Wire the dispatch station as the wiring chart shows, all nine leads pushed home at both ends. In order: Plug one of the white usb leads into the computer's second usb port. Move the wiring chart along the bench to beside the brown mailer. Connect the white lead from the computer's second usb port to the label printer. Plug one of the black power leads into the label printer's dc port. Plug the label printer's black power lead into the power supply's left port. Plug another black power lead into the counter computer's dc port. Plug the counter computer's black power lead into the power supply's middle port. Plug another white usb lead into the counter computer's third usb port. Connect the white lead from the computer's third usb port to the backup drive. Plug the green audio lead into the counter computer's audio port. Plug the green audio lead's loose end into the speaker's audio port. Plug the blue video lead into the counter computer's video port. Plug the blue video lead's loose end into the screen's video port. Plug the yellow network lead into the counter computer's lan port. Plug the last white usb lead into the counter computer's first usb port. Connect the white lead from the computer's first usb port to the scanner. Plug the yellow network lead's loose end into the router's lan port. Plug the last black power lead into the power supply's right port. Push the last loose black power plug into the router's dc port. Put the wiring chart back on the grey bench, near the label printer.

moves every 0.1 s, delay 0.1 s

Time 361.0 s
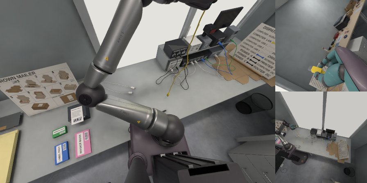C561 R557519352575500566566500425002t517534624i516558625m507545563r490543555l478542551e454581292 E494561

Rt500509497i502490497
hold
Rt500510497
hold
hold
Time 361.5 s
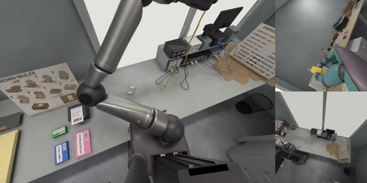C561 R557519352575500566566500425003t516534624i516559625m507545563r490543555l478542551e454581293 E494561

R503500498
hold
hold
hold
hold
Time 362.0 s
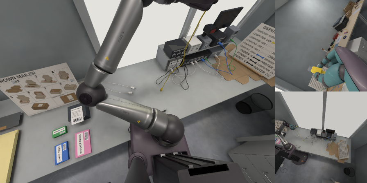C561 R557519352575500566566500425003t516534624i516559625m507545563r490543555l478542551e454581293 E494561

hold
hold
hold
B499499500
B496495500
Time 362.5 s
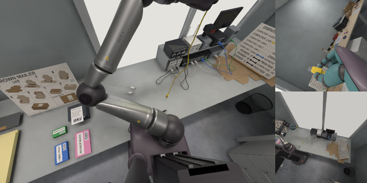C561 R557519352575500566566500425003t516534624i516559625m507545563r490543555l478542551e454581293 E494561

R502499499 B489487500
B481476500
B474466500
B468458500
B463453501
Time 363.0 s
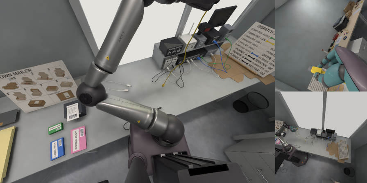C561 R558519351575500566566500425003t516534624i516559625m507545563r490543555l478542551e455580292 E494561

B459449501
B458447501
B458446500
B460448500
B463453500
